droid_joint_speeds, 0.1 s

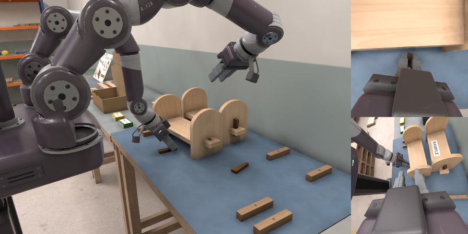R joints 11 39 13 67 -132 -84 66, 533 -113 310, -9 77 -63, 99 1 -13, 28. L joints -18 32 53 93 6 -31 0, 460 72 20, 54 -12 -84, -21 -98 0, 14. Torso joints 757. Base. Camera -19 -761 476, 49 81 -33, 85 -53 -5

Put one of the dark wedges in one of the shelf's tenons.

[0.00, -0.01, 0.01, 0.02, 0.00, 0.01, -0.01, 0.70, -0.02, -0.38, -0.06, 0.30, 0.08, 0.10, -0.18, 0.89, 0.001, 0.000, 0.000, 0.00]
